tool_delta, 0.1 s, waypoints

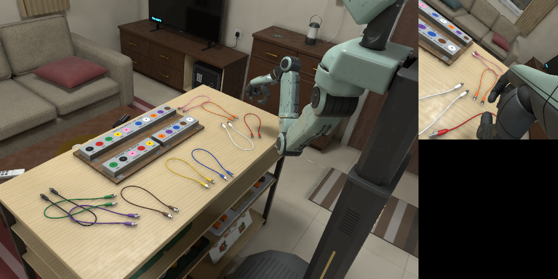R 294 769 1416, 0 100 0, -76 0 65, 11, tips 22 35 129, 24 78 131, 8 52 89, -13 48 80. Base. Camera 931, 5 58 81, 100 -9 0

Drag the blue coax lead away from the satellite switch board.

R502502500500500500499t500500501i500500500m500500500r500500500 B500500500
